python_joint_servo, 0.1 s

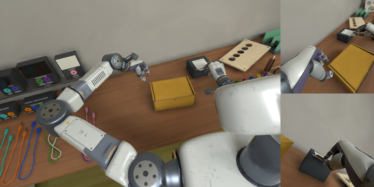R joints 91 37 -123 104 -27 -64 127, 682 -112 90, 80 16 -57, 56 11 82, 0, tips 15 39 124, 17 52 126, 6 43 68, -10 41 61, -22 40 55. L joints 102 61 -101 94 114 -47 15, 592 224 157, -16 -44 -88, -94 34 0, 18, tips 15 -23 124, 15 -69 125, 7 -44 74, -10 -40 66, -22 -39 59. Torso joints 590. Base. Camera -57 184 736, 68 9 -73, -1 -99 -14
right.servo_j([1.594, 0.645, -2.145, 1.817, -0.478, -1.121, 2.213])
right.gripper.move(0.000)
right.move_thumb(0.015, 0.039, 0.124)
right.move_index(0.017, 0.052, 0.126)
right.move_middle(0.006, 0.043, 0.068)
right.move_ring(-0.010, 0.041, 0.061)
right.move_little(-0.022, 0.040, 0.055)
left.servo_j([1.785, 1.067, -1.764, 1.646, 1.998, -0.825, 0.256])
left.gripper.move(0.018)
left.move_thumb(0.015, -0.023, 0.124)
left.move_index(0.015, -0.069, 0.125)
left.move_middle(0.007, -0.044, 0.074)
left.move_ring(-0.010, -0.040, 0.066)
left.move_little(-0.022, -0.039, 0.059)
torso.move(0.590)
base.move(0.000, 0.000, 0.000)

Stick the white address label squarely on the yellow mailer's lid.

right.servo_j([1.706, 0.672, -2.153, 1.900, -0.386, -1.116, 2.164])
right.move_thumb(0.016, 0.042, 0.123)
right.move_index(0.017, 0.047, 0.124)
right.move_middle(0.006, 0.043, 0.069)
left.servo_j([1.794, 1.064, -1.759, 1.640, 2.002, -0.838, 0.259])
left.move_middle(0.006, -0.044, 0.075)
left.move_ring(-0.010, -0.040, 0.067)
left.move_little(-0.021, -0.039, 0.060)
torso.move(0.584)
